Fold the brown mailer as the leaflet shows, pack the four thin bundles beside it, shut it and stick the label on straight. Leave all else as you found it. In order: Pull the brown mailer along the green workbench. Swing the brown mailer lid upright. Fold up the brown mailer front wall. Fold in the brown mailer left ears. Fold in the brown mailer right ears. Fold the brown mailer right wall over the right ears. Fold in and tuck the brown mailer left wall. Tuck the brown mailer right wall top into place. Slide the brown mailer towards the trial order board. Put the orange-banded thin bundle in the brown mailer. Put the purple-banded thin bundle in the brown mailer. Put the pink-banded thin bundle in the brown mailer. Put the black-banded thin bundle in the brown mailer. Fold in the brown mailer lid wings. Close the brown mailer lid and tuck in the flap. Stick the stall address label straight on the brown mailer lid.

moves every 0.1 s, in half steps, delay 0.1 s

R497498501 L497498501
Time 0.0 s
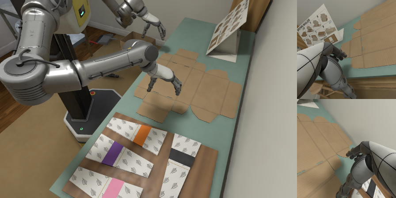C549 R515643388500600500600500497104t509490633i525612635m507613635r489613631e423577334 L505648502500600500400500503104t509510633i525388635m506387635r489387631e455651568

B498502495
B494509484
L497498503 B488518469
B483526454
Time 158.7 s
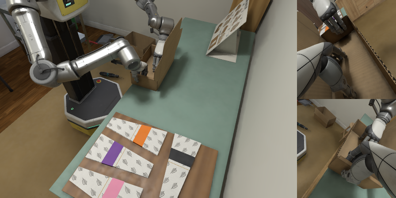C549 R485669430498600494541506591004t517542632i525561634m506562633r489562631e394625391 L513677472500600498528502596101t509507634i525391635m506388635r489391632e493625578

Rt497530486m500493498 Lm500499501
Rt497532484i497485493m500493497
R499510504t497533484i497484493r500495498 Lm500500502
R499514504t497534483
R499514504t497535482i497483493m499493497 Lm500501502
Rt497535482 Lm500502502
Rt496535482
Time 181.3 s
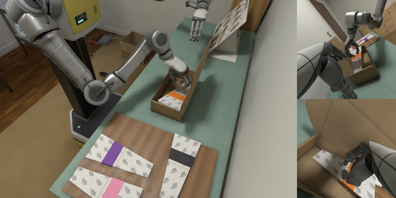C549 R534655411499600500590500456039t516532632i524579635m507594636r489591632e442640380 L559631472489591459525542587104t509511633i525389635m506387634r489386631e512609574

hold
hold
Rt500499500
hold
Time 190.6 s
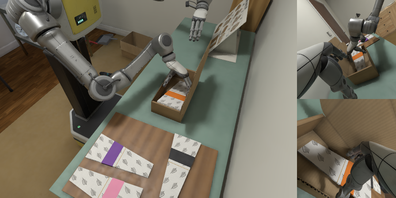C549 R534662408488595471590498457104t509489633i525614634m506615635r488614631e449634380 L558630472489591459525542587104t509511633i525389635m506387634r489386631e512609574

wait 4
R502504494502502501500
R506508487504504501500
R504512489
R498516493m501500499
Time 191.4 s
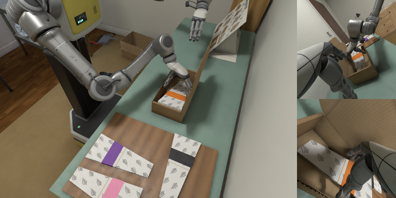C549 R535663407487595473589500455104t509489633i525614634m506614635r488614631e449634380 L558630472489591459525542587104t509511633i525389635m506387634r489386631e512609574

R495516494
R495514494
R495508494
R497502497
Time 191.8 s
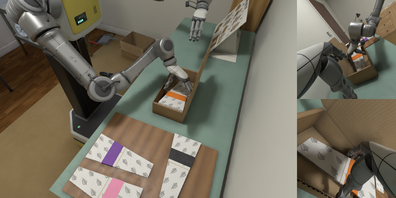C549 R535667405487595473589500455104t509489633i525614634m507613635r488615631e448636380 L558630472489591459525542587104t509511633i525389635m506387634r489386631e512609574

hold
Rt500502501i500497501m500499501r500499501
Rt500503501m499500500r500497501
Rt500512503i500493502m499497500
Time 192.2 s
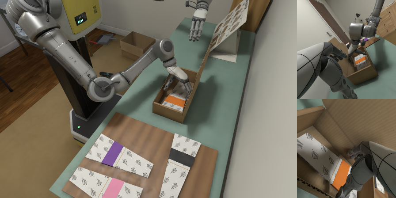C549 R535667405487595473589500455104t509489633i525613635m507613635r488614631e447636380 L558630472489591459525542587104t509511633i525389635m506387634r489386631e512609574

Rt500522504i499488503m500494501
Rt500499500i500501500m500500501
Rm500500501
R498498499t499490497i500505498m500498499r500499500
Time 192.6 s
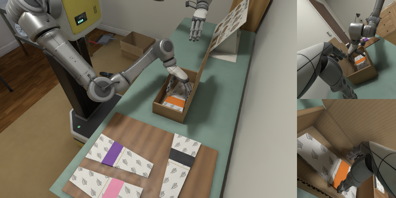C549 R535667405487595473589500455087t511504636i524604637m506609636r488612631e447636380 L558630472489591459525542587104t509511633i525389635m506387634r489386631e512609574

Rt500501499i500497499m500493499r500495500
R501498498t501507500i500494500m500491500r500492500
R503498497t502509500i500494499m500490500r500490500
R503498497t502510500i500493499m500489500r500489500
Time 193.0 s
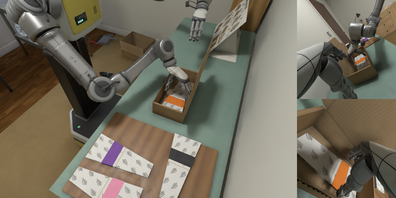C549 R535667405487595473589500455091t510497634i524604636m506604635r488607631e448636380 L558630472489591459525542587104t509511633i525389635m506387634r489386631e512609574

Rt502510500i500491499m500489500r500489500
R501498498t502509500i500490500m500495500r500489500
Rt501504500i500495500m500495500r500495500
Rt501503500i500495500r500496500
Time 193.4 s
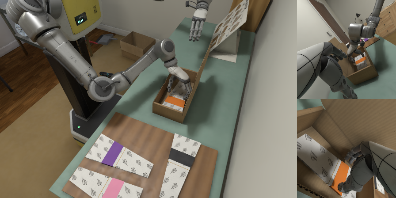C549 R536667405487595473589500455067t512510634i524594635m506592635r488593631e448635380 L558630472489591459525542587104t509511633i525389635m506387634r489386631e512609574

Rt500507500i500495500m500497500
Rt500501500i500499500m500499500r500499500
Rt500504500i500497500m500498500
Rt500498500i500501500m501500500
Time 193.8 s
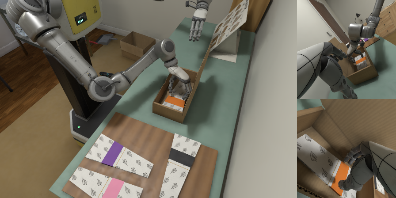C549 R536667405487595473589500455057t513515634i524588635m506588635r489589631e448635380 L558630472489591459525542587104t509511633i525389635m506387634r489386631e512609574

Rm501500500
Rm500501500
Rt500498500i500501500
R497500501505500497500t499495500i500504500m499505500r500504500
R499500504510498495500t499492500i500508500m500508500r500508500e494500492
R501502504513498493500t498490500i500510500m500510500r500510500
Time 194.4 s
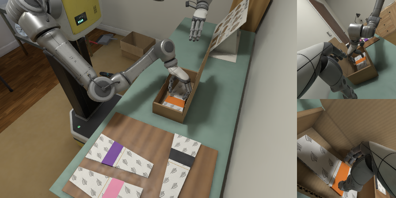C549 R536668405488596476589500455064t512511634i524591635m506591635r488592631e448636380 L559630472489591459525542587104t509511633i525389635m506387634r489386631e512609574

R501502504513498493500t498489500i500511500m500511500r500511500
R499502504512498495500t498489500i500511500m500511500r500511500
R499502504512498495500t498490500i500509500m500513500r500509500
R500504506513498493500m500510500
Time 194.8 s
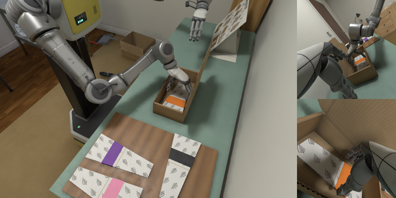C549 R537669406492598484590500457092t510497634i525606636m506605635r488606632e445637378 L558630472489591459525542587104t509511633i525389635m506387634r489386631e512609574

R501502504513500493500m500507499
R499502504513500493500
R499504504513498493500
R501504504513498493500
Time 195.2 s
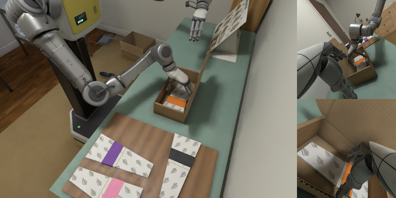C549 R538670408497600493590500457102t509493634i525609636m506613635r488609632e442639377 L558630472489591459525542587104t509511633i525389635m506387634r489386631e512609574

R501504504512498495500m500499500
R499512504
R497522501m501498500
R498526499501500498500m500497501
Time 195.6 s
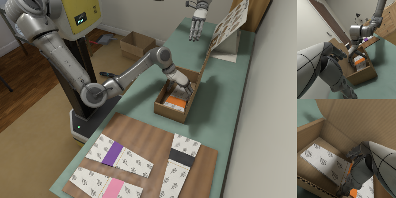C549 R538672409499600500591500458102t509493634i525609636m506612635r488609632e439641377 L558630472489591459525542587104t509511633i525389635m506387634r489386631e512609574

R496524499
R496514499
Rm500499500
hold
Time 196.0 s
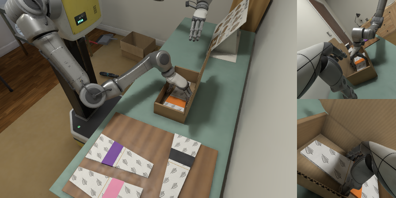C549 R538676409500600500591500458100t509493634i525609636m506610635r488609632e438642378 L558630472489591459525542587104t509511633i525389635m506387634r489386631e512609574

Rt500501500i500499500m500498500r500499500
Rt501504500i500495500m500495500r500495500
Rt501508500i500492500m500492500r500492500
Rt502510500i500490500m500489500r500490500
R496500499t502510500i500490500m500487501r500489500
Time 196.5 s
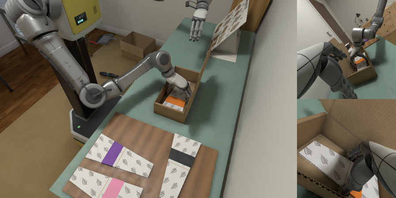C549 R538676409500600500591499458089t510499634i524602636m506606635r488604631e438642378 L558630472489591459525542587104t509511633i525389635m506387634r489386631e512609574

Rt500498500i500490500m500487501r500501500
Rt500509501i500498500m500499500r500499500
Rt502529500i500492501m500497500r500497500
Rt504548495i499484499m500493499r500494500
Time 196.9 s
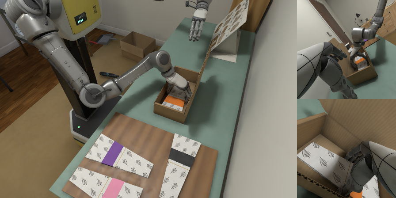C549 R538676409501600500591499458083t510498634i525596636m506599635r488601631e438642378 L558630472489591459525542587104t509511633i525389635m506387634r489386631e512609574

Rt504549493i499477499m500488500r500493500
Rt503547492i498475498m500485499
Rt503547492i498474498r500491501
Rt503546492
Rt503546492
R498500499t503547492
R497500503t503547492r501492500
R498500508t503547492
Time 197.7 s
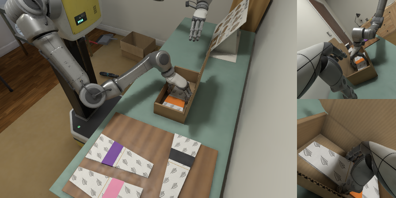C549 R538676409500600500591499458080t511503634i525597636m506601635r488602631e438642378 L558630472489591459525542587104t509511633i525389635m506387634r489386631e512609574

R496498511t503547492
R494498511t503547492
Rt503547492
Rt503546492
